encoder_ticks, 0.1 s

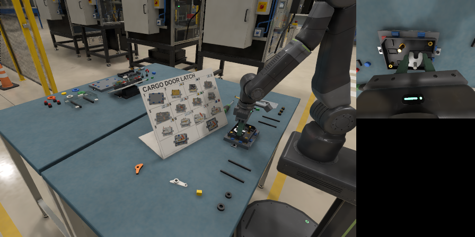R joints -33 27 119 0 35 -154, 356 114 46, 0 0 -100, -12 99 0, 37. Torso joints 487. Base. Camera 141 887 553, 51 -69 -52, -80 -60 2
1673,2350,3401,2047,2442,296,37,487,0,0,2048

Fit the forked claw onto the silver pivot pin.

1673,2350,3401,2047,2442,296,52,487,0,0,2048
